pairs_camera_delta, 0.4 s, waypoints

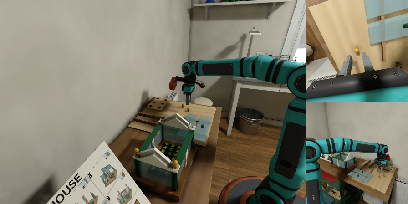R 233 -2 1125, 4 88 46, -43 44 -79, 30. Camera 620, -4 -88 -47

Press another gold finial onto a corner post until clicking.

position x=+0 y=+10 z=+7 rotation rx=+0.4 ry=+0.0 rz=+0.0
